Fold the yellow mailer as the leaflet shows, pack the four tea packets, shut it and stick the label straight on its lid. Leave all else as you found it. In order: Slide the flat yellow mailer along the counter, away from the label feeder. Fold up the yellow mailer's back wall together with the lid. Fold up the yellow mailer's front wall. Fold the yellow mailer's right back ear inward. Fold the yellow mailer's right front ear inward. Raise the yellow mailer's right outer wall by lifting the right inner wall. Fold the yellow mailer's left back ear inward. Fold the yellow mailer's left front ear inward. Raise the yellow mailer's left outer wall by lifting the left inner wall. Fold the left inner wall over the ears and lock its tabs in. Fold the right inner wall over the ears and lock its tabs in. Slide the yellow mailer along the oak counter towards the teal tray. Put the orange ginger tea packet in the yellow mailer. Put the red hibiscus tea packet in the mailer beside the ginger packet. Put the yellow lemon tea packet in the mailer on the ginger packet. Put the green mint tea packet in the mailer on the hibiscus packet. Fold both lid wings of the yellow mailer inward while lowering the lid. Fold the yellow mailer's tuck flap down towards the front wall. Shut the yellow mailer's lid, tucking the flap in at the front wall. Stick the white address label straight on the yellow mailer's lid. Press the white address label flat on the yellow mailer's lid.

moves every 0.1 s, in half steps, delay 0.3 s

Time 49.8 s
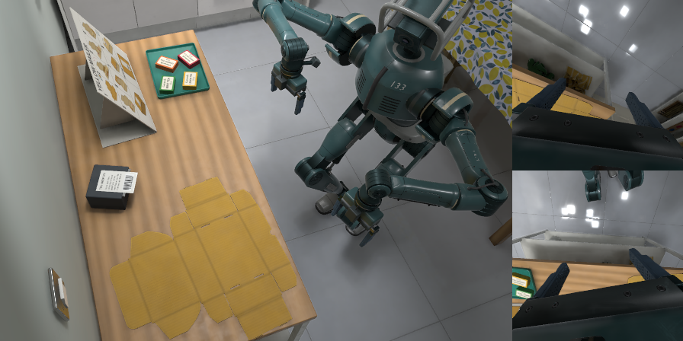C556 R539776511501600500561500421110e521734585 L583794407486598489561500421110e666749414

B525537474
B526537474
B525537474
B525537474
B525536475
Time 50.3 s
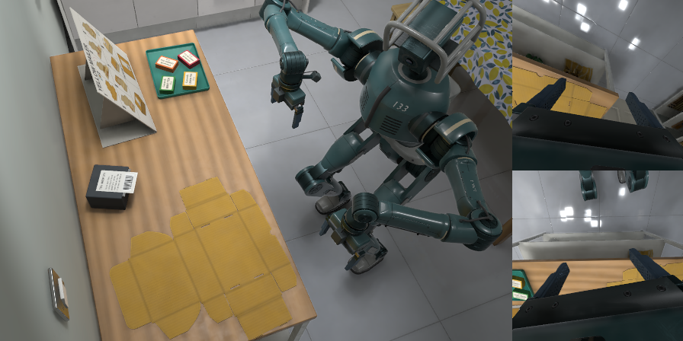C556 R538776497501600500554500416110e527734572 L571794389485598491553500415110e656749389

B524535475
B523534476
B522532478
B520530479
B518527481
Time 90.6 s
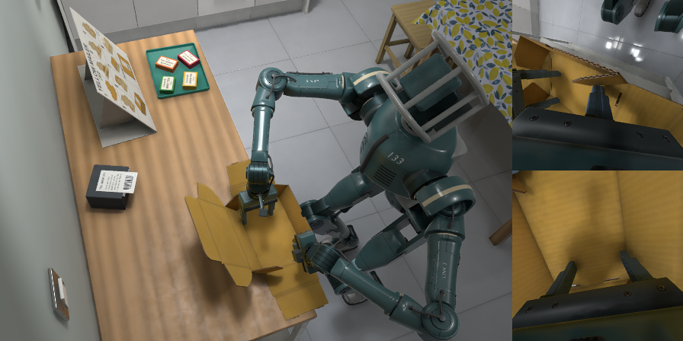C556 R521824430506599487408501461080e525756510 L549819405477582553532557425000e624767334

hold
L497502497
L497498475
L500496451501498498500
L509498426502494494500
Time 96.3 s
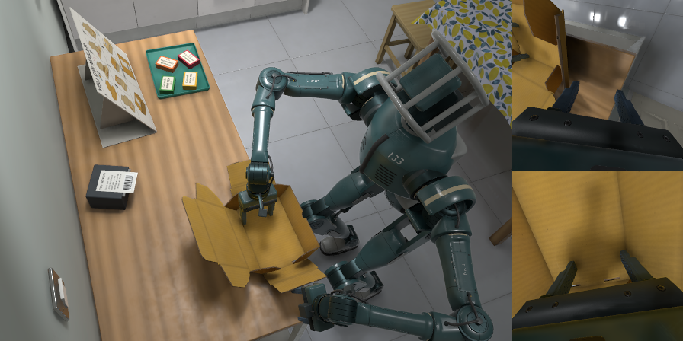C556 R521824430506599488408500462080e525755510 L547809356466588532527542413065e641763332

R499404508502500501524
R488428543511500504500
R479462573519500507500
R481498566517500506500
R488518543511500504500
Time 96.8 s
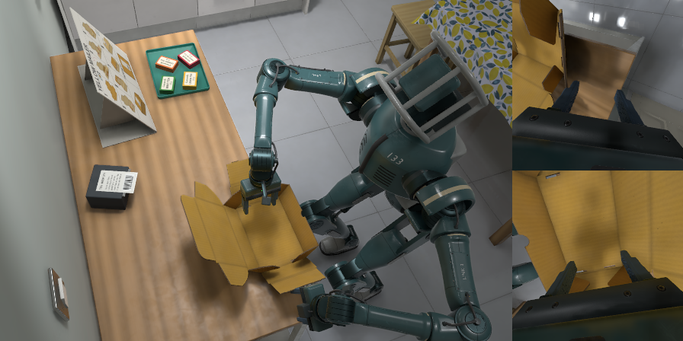C556 R521805430505599488408500461085e526746512 L546809356466589532527541413065e640763332

R494518521
R498508506502500501500
R500502500
hold
hold
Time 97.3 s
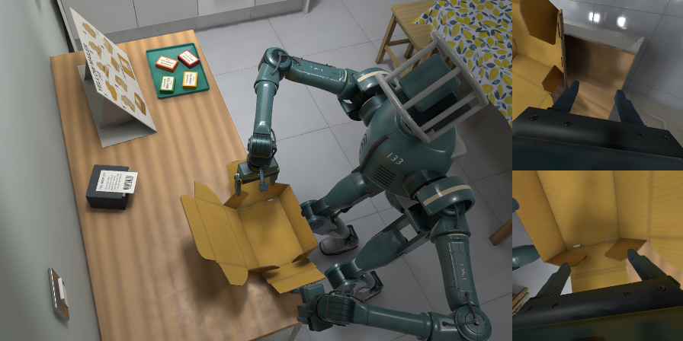C556 R517802444500600499408500461104e527743519 L546809356466589532527541413065e640763332

hold
R502500501 L502500501
L502498501
L502498501
R501500498
hold
R500500500
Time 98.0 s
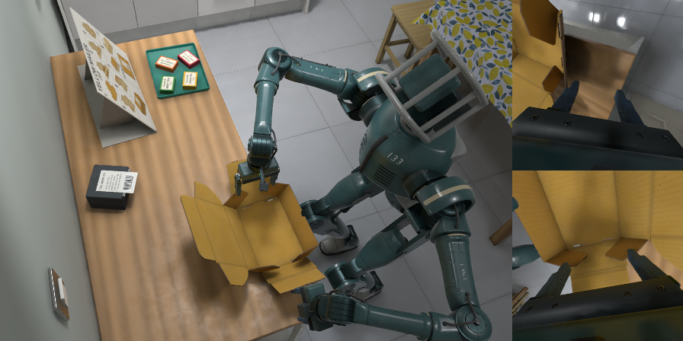C556 R518802444500600500408500461104e527742519 L547809356466589532527541413065e640763332

R499502504
R499508508500502500500
R498512510
R498512510500504500500
R500512506
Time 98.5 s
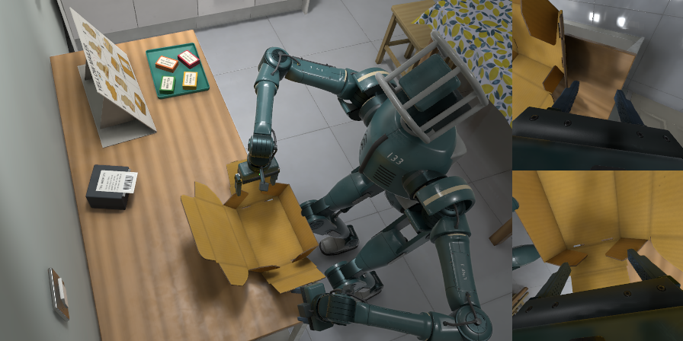C556 R518802444500600500408500461104e527742519 L547809356466589532527541413065e641763332

R502512501
R506512496500500500489
R507514492
R507516492501498496477
R507516492501498496500
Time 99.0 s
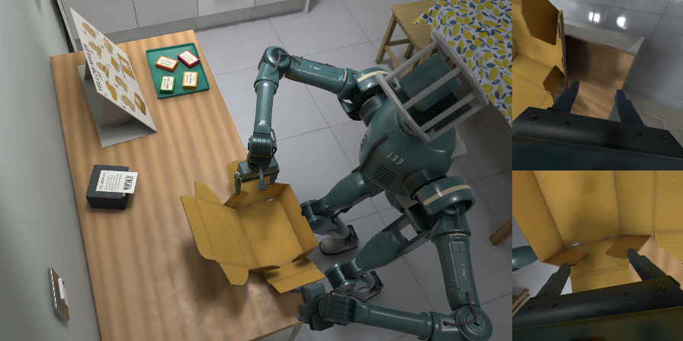C556 R517804446499600499407499464104e527743521 L547809356466589532527541413065e641763332

R507518492501498496483 L493498506502502501500
R508518490 L487490518503502503500
R507520492501500496486 L481482527504502506500
R507522494 L479480533506504507500
R506522496501498498488 L476482534505504504500
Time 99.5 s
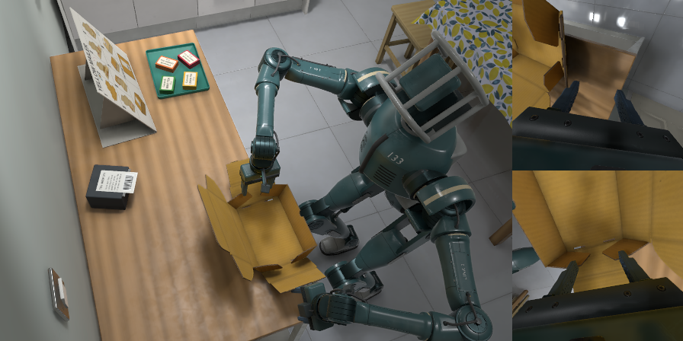C556 R519805444498600499407498463070e526744519 L547809357466588532527542413065e640763332

R505524498 L476484536503502503500
R504524500501500498490e498508499 L478486536503502503500e478490502
R504528501e499504497 L479486537
R504522501501500498492 L482488536
L483490534
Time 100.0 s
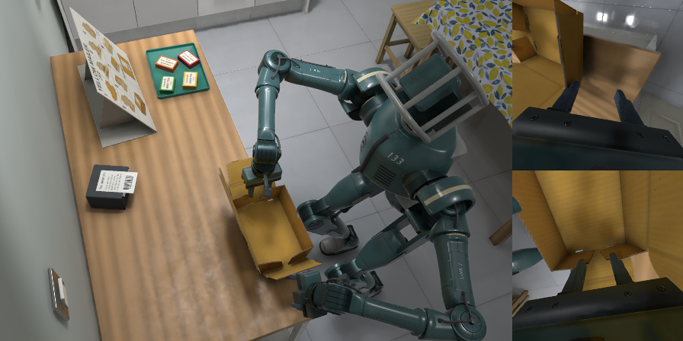C556 R520807443498600499407498463043e526744518 L542803365463585537522547415065e636763332

L488492525502500501500
R502514501
hold
hold
L489498517495500502500
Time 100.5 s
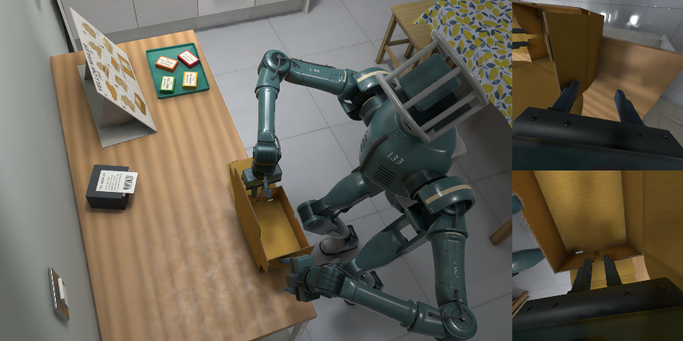C556 R521809443499600499407498464022e526744518 L537800374462584539521548415065e630761333

L478498535489500502500
L476504546486500503500
L477510549488498504500
L480520548488496504500
L480530546485496505500
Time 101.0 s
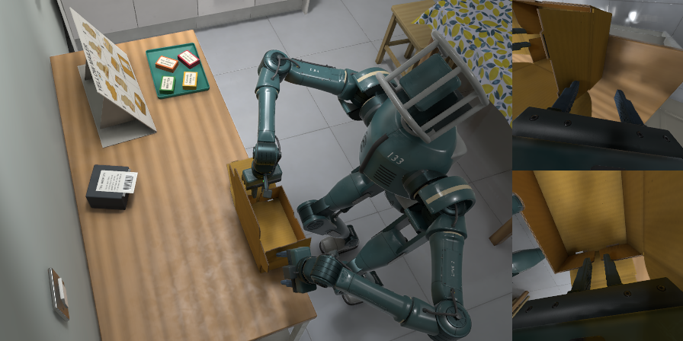C556 R521809443499600499407499464023e526744518 L534799380461586534520544413065e627760334

L485540539485498505500
L490546531485496505490
L497546520481494504500
L500540511478492500491e472494511
L504538501473490498500
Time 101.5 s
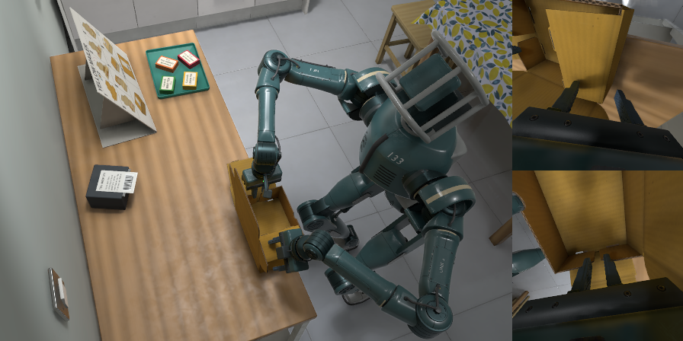C556 R521809443499600499407499464023e526744518 L530806391456587521522533408064e617760336

L504536495468486499493
L506536489467484496495
L506532489472486496500
L504520491484492498500
L500506494494498500460
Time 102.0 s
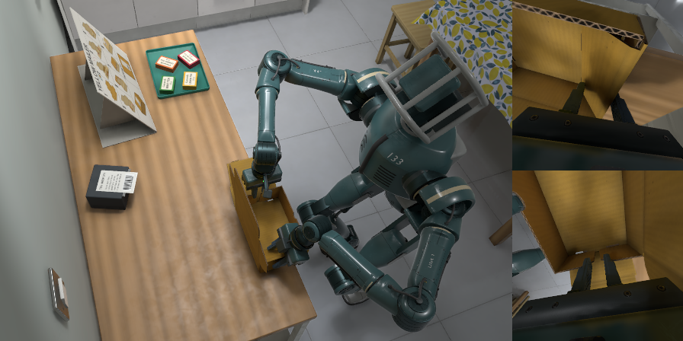C556 R521809443499600499407498464023e526745518 L530816393454589495531510406045e608759340

L501498492497500503460
L502492490498500506460
L502490488497500507462
L502492488497500507500
L500496489
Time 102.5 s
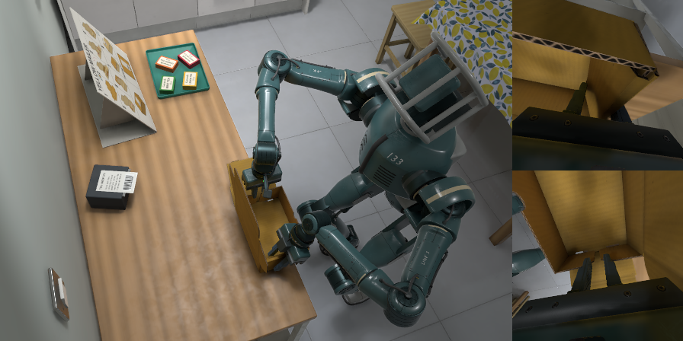C556 R521809443499600499407499464023e526745518 L531819391454587483536500407034e603759343

hold
hold
hold
hold
L497510501499500502497
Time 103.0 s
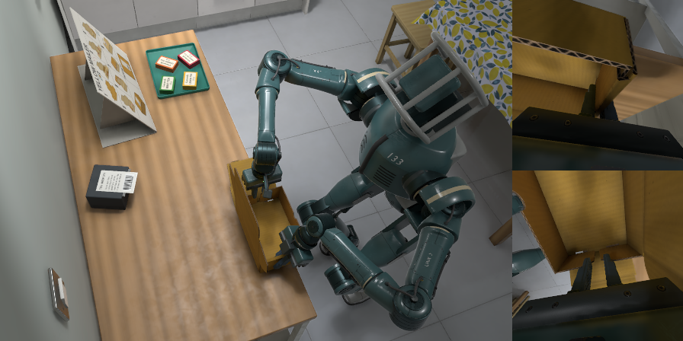C556 R521809443499600499407499464023e526745518 L532818389451585482536501407009e606759341

L497520501
L499530502
L499540502501500498506
L501548503
L499544502
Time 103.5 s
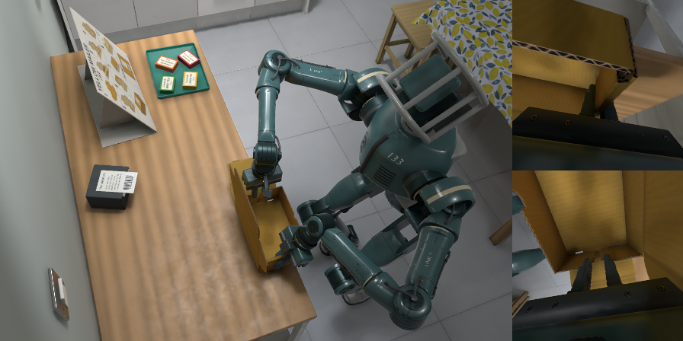C556 R521809443498600499407498464023e526745518 L532818389450584481536500407010e606759341

hold
L497536501500498500506
L497528501
L496522500
L496516500
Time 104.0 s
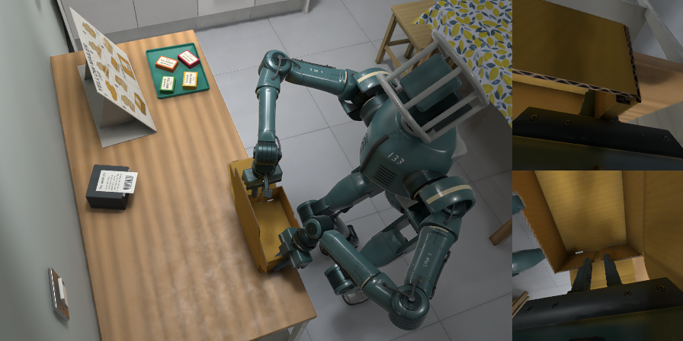C556 R521809443498600499407498464023e526745518 L532821389452586482535500406010e605761341

L496510500
L496508500
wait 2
R503492503501502498500
R503468508
R505448521495488502500 L496508499499498504500
R505442536489472506540
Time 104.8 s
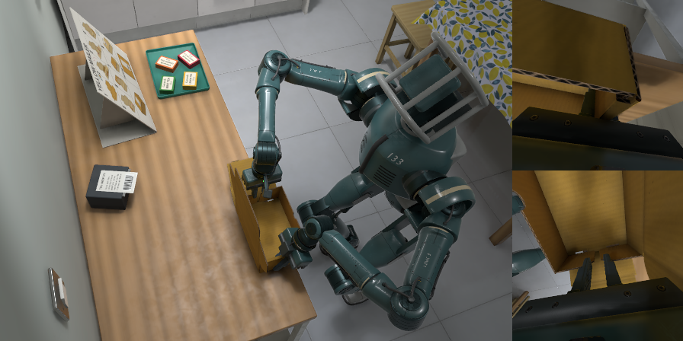C556 R521809443499600499407498464022e526745518 L532822389452586482536500407009e605761341

R504448551485460511500
R499460558486450514500
R491478557488444515500e520506587
R481494550492444516500
R473506549494444517500 L498510499
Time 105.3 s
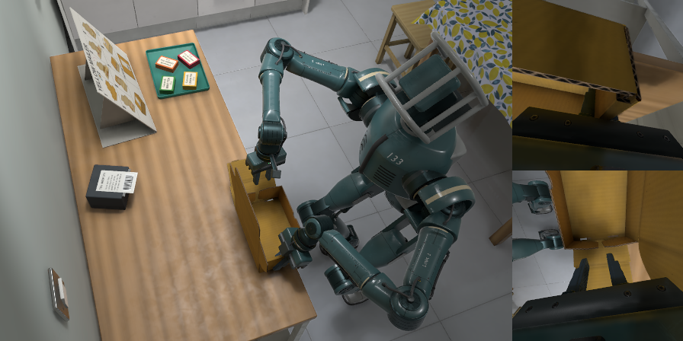C556 R522797451495600492415491448038e529741530 L532821389452586482535500406009e605761341

R471510547494444517500
R471510547494442517500
R474510546494442517500
R473512548493442519500
R471510547493444519500
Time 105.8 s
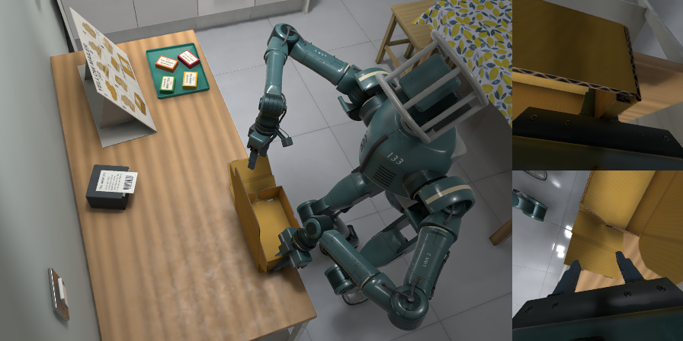C556 R517795465488597477455474414065e535746552 L532821389452586482535500407009e605761341

R474510546495444518500
R472514545494444517500e534518541
R465526540488450515500
R458542531486458510500
R456556509484472502500
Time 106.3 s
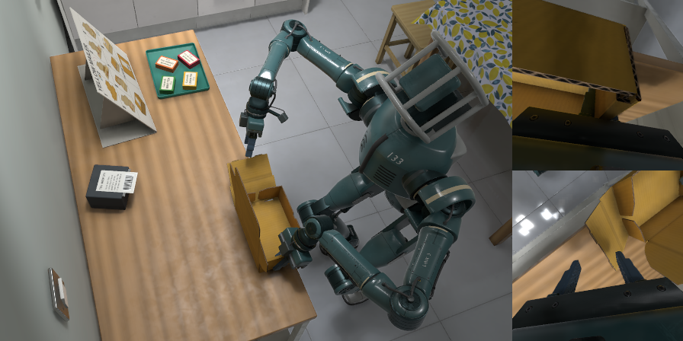C556 R510797478488592463511465407065e544754568 L532821389452586482535500407009e605761341

R460556482482486497500
R483534455488496498500
R506506438
R519484434500500500500
R520472435e471482463
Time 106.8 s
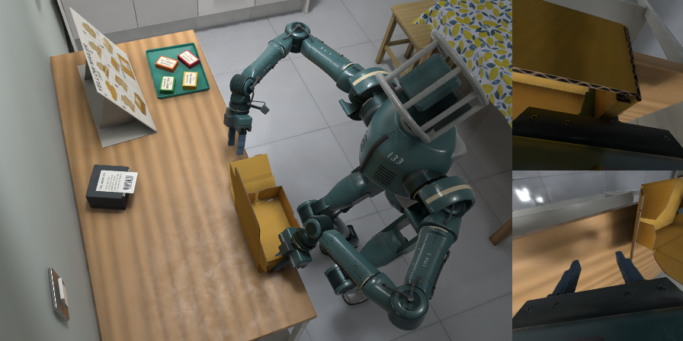C556 R500808482496585447541453422065e547761572 L532821389452586482536500407009e605761341

R520466437e473478464
R520466441e477478465
R519474445
R516482453
R508490473
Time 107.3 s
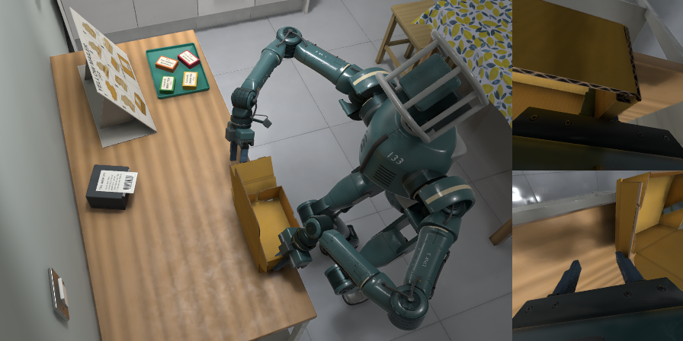C556 R503804466497584446541452423064e539758563 L532821389452586482536500407009e605761342

hold
hold
hold
hold
hold
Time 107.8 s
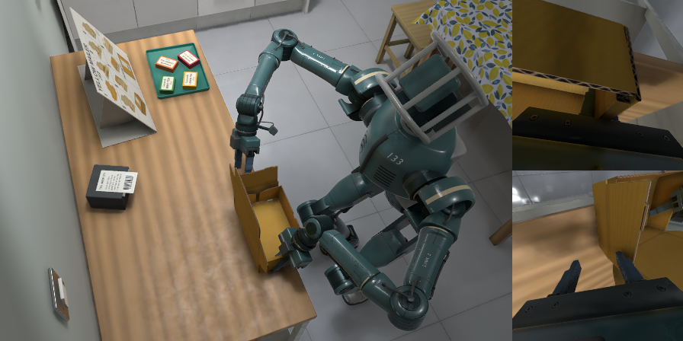C556 R507800456497584446541452422064e535755556 L532821389452586481536500407009e605761341

R505500481502502505500
R512500462505504508500
R517504451506502511500
R517512449506502511500
R517522451508504512500
R516532453510504514500
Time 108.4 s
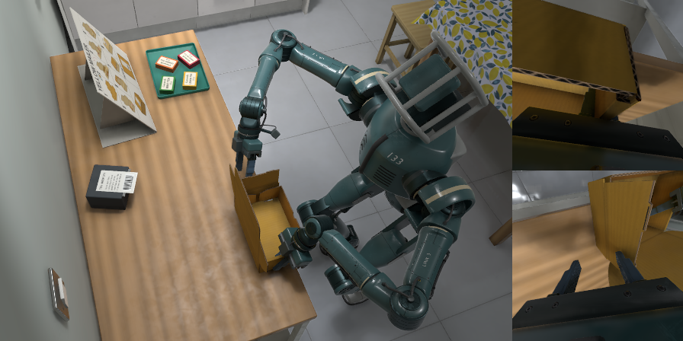C556 R508799452493585448541455421064e534754553 L532821389452586481536500407009e605761342

R513542460508504514500
R511544470506504513491
R508544484510506514500
R505540491516508515487e490490453
R502536501521512517500
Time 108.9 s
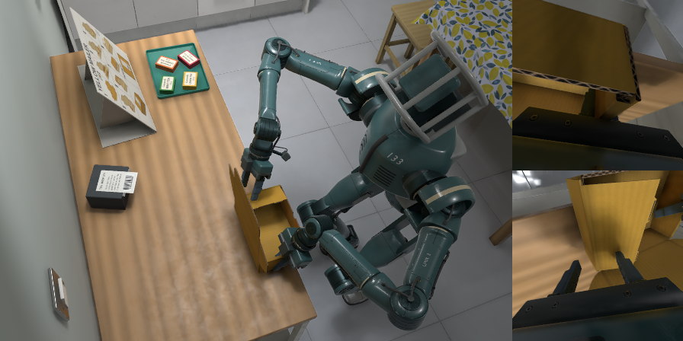C556 R513806440481587454544466417064e528752540 L532821389452586481536500407009e605761342

R500536506527514519495
R498536512527516519500
R497530514524514516500
R496516509515508510500
R498504506505504504460
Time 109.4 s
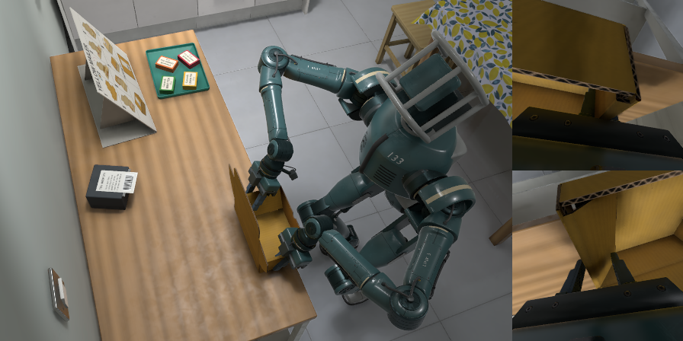C556 R514816438464589471540486409047e526750527 L532821389452586481536500407009e605761342

R495498507500502504460
R495494509498500506462
R491490512497500507500 L499510497
R491492514499500508500
R494496511
